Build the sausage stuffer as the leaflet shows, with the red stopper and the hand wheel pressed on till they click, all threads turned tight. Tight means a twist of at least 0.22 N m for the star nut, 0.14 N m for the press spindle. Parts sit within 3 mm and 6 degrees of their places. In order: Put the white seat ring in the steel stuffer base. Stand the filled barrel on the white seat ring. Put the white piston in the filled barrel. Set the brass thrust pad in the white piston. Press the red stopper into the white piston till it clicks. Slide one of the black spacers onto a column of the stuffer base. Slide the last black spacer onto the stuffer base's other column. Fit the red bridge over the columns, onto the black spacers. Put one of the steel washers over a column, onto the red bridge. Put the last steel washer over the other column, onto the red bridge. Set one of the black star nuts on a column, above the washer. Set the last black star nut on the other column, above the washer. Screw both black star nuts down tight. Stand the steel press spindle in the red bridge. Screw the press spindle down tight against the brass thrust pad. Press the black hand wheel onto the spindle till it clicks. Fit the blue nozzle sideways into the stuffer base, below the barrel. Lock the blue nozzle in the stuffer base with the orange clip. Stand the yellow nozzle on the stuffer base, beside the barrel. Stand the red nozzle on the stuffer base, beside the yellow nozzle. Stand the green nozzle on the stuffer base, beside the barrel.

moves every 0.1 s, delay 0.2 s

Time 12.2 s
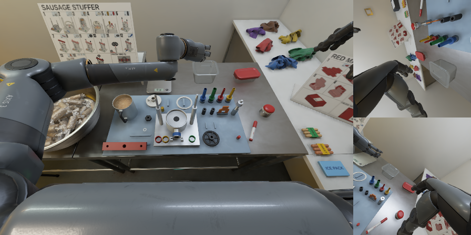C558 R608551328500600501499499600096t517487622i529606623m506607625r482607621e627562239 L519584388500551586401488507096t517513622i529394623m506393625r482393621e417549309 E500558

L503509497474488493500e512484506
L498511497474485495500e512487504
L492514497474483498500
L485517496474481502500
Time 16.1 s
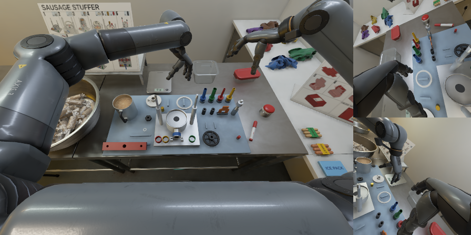C558 R559578362484599499442492581096t517487622i529606623m506607625r482607621e622556269 L503604373467592480421461453096t517513622i529394623m506393625r482393621e431544314 E500558

R480524512502493501500e495487514
R485523511503495500500e496487511 L500500499
R489521510503496499500e496486510
R493519509503497499500e496487509
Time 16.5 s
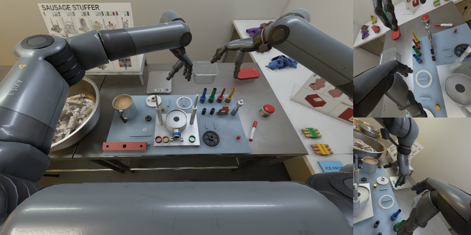C558 R550589368484599499433490573096t517487622i529606623m506607625r482607621e620551275 L503604373467592480421461453096t517513622i529394623m506393625r482393621e431544313 E500558

R497517508502497499500e497487508
R499516507502498498500e497489507
R501513506502499498500e497491505 Le500499501
R502511505502499499500e497492504
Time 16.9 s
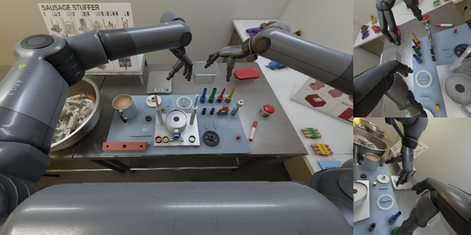C558 R547597372486599501429489569096t517487622i529606623m506607625r482607621e618546279 L503604372467592480421461453096t517513622i529394623m506393625r482393621e431544314 E500558

R503509504502499499500e498494503
R503506503502500499500e499494501
R502504502501500499500e499495501
hold
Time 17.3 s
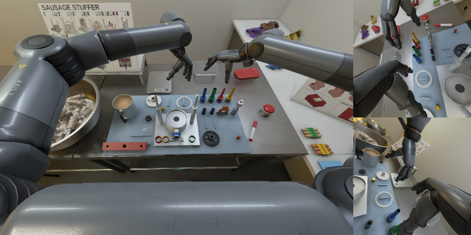C558 R548602374488599504428489568096t517487622i529606623m506607625r482607621e617543280 L503604372467592480421461453096t517513622i529394623m506393625r482393621e431544313 E500558

hold
hold
hold
hold
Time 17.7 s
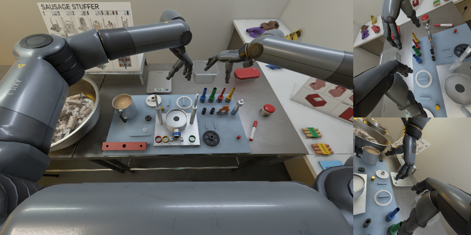C558 R548602374489599504428489568096t517487622i529606623m506607625r482607621e617542281 L503604372467592480421461453096t517513622i529394623m506393625r482393621e431544314 E500558

Rm500496500
Rm500476498r501485501
Rm500450481r504457493
Ri500499500m500445457r505438466
Rm500466457r503452449
Rm500487474r501478458
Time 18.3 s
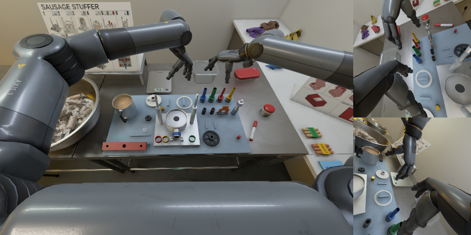C558 R548602374489599504428489568082t517487622i529606624m506567614r485575619e617542281 L503604372467592480421462453096t517513622i529394623m506393625r482393621e431544313 E500558

hold
Rm500499495r500500492
Rt500501500i499496501
R499503499t500507502i499488502
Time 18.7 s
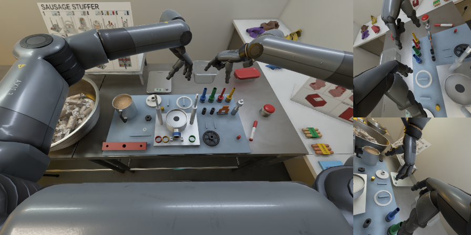C558 R548602374489599504428489568070t517487622i529605624m506544579r487539570e617542281 L503604372467592480421461453096t517513622i529394623m506393625r482393621e431544314 E500558

R499507498t500512502i499484499
R498512496t500514501i499487496
R497515495i499489489
R496519493i499489486
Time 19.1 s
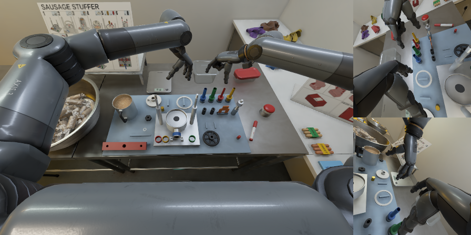C558 R548604374489599504428489568055t517495624i528590624m506544575r487540567e617543281 L503604372467592480421462453096t517513622i529394623m506393625r482393621e431544314 E500558

R495522493t500503495i499489489
R493524492t500508490i499490495
R491525492t500511485i499490499
R490526493t500510488i499495500
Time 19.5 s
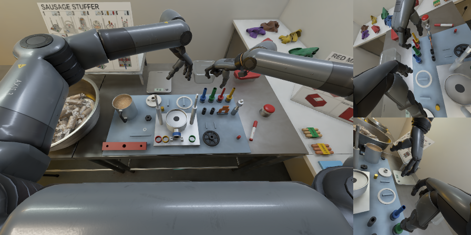C558 R546612371489599504428489568038t517505622i527575610m506544575r487540567e617546281 L503604372467592480421462453096t517513622i529394623m506393625r482393621e431544314 E500558

R489525493t500509493i499495500
R488524493t500510498i500497500
R486524494t500511499
R485523496501500500500t501504499i500495498m500500499r500500499
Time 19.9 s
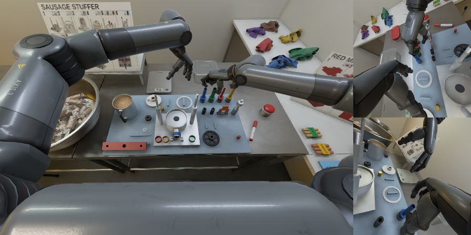C558 R541623368489599504427489568021t517518608i526567609m506544575r487540567e616551282 L503604372467592480421462453096t517513622i529394623m506393625r482393621e431544313 E500558

R485523496t500497500i500499500m500499500r500501500
R484523498t500501500
R483522500
R482520504t500504500i500501500
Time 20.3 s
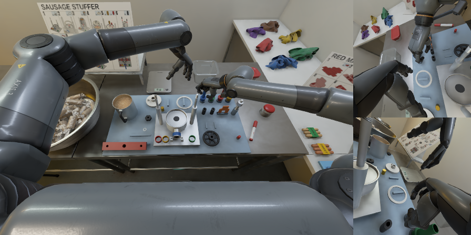C558 R535633366489599505427488568014t518523608i526564609m506544575r487540567e613559284 L503604372467592480421462453096t517513622i529394623m506393625r482393621e431544314 E500558

R482520508t500501500m500501500
R484519512t500501500
R486519513e482512514
R489520512
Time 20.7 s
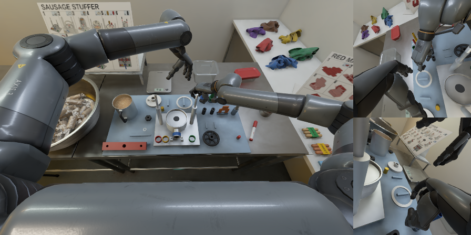C558 R527642368488599505427488568011t518527608i526565609m506544575r487541567e607567289 L503604372467592480421462453096t517513622i529394623m506393625r482393621e431544314 E500558

R492521511
R496521507
R498517504
R500514501
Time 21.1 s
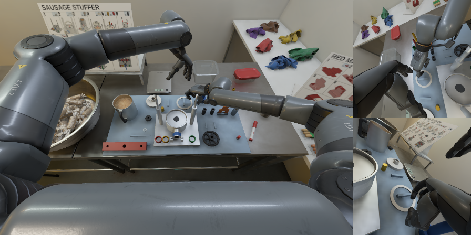C558 R523652373488599505427488568011t518527608i526565609m506544575r487541567e601572293 L503604372467592480421462453096t517513622i529394623m506393625r482393621e431544313 E500558

R500510500
R500505500
hold
R500500500
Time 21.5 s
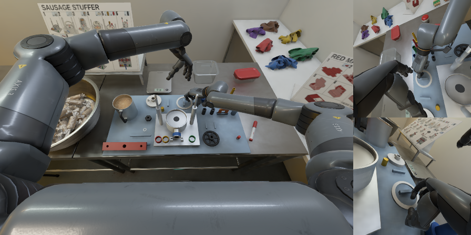C558 R523657374488599505427488568011t518527608i526565609m506544575r487541567e599575293 L503604372467592480421461453096t517513622i529394623m506393625r482393621e431544314 E500558

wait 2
R499503498
R499507496500499500500
R499509497
R499508499
